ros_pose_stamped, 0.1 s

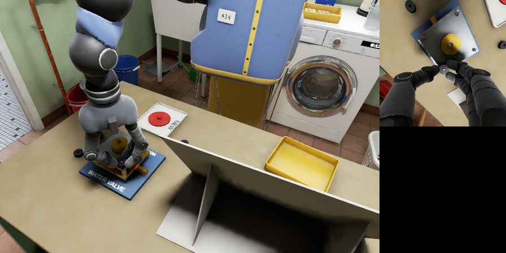R 773 -125 95, 0 0 -100, -72 70 1, 13, tips 0 -18 176, 15 18 177, -15 18 178. Camera 1090 160 552, -71 -25 -66, -36 93 3
pose: {position: {x: 0.7727, y: -0.1247, z: 0.0951}, orientation: {x: 0.389, y: -0.921, z: -0.002, w: 0.001}}
gripper: {position: 0.0134}
thumb: {thumb_x: 0.0000, thumb_y: -0.0183, thumb_z: 0.1756}
index: {index_x: 0.0152, index_y: 0.0176, index_z: 0.1774}
middle: {middle_x: -0.0152, middle_y: 0.0176, middle_z: 0.1775}

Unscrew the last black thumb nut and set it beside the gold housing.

pose: {position: {x: 0.7730, y: -0.1245, z: 0.0937}, orientation: {x: 0.579, y: -0.815, z: -0.003, w: 0.002}}
gripper: {position: 0.0000}
thumb: {thumb_x: 0.0000, thumb_y: -0.0103, thumb_z: 0.1726}
index: {index_x: 0.0152, index_y: 0.0096, index_z: 0.1746}
middle: {middle_x: -0.0152, middle_y: 0.0103, middle_z: 0.1754}
